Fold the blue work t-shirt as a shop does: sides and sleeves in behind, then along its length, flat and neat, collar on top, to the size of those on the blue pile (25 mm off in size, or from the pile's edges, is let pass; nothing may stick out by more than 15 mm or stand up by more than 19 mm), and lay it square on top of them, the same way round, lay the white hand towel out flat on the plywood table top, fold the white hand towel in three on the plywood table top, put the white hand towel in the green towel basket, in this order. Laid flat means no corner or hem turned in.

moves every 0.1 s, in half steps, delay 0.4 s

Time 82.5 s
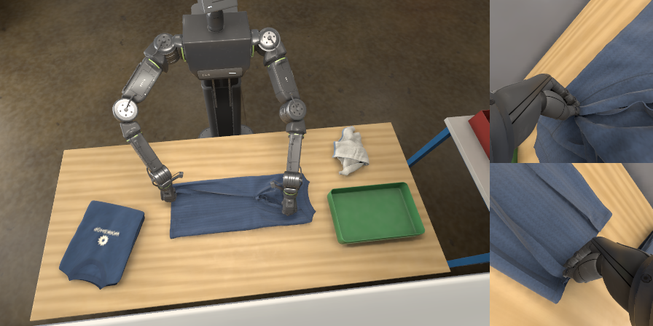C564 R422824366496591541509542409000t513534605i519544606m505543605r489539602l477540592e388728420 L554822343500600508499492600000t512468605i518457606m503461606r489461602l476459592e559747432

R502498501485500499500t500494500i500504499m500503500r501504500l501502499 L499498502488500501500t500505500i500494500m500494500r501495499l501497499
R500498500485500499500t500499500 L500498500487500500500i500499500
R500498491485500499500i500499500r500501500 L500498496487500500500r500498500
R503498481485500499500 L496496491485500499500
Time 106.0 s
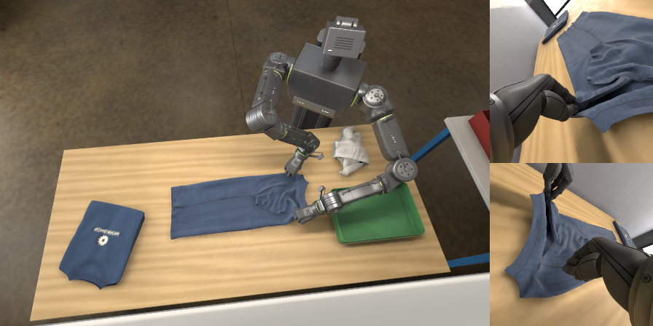C564 R565811385500600500436500423000t511541603i518539604m503543605r489541603l477543592e522720405 L569811334500600500597500523000t513465603i518457606m503457605r489462603l477460592e660750362

Rt501496501i502502501m501499500
Rt500499500
R496500503 L498498504
Rt500497500i501502501
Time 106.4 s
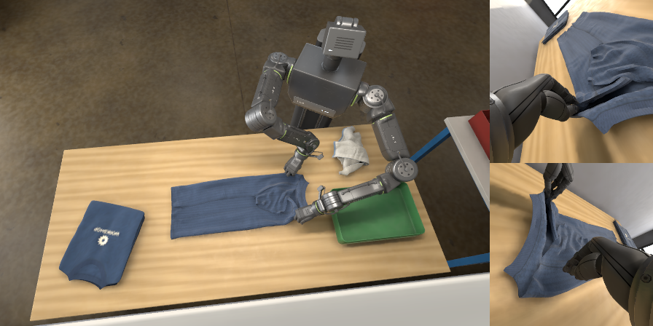C564 R565811385501600500436501423000t511542602i519539604m503543605r489542603l477544592e522720406 L569811334500600500597500523000t513465603i518457606m503457605r489462603l477460592e660750362

hold
Rt499498500
Rt499499500i501501501
hold
